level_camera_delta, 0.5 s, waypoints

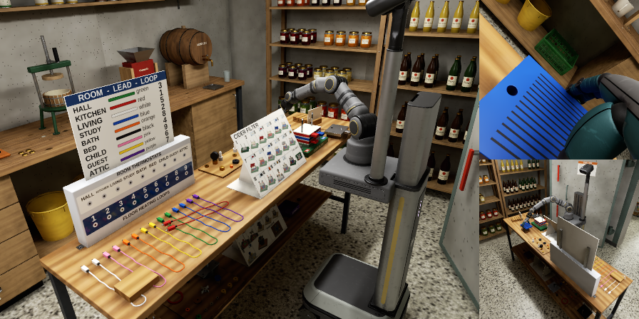R 171 747 1954, 0 100 0, -81 0 58, 81, tips 8 -15 100, 18 94 101, 3 93 104. Base. Camera 823, -2 44 90, 100 4 0

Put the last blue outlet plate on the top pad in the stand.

R575378419500499500500t500520504i500488504m500485501 B500500500
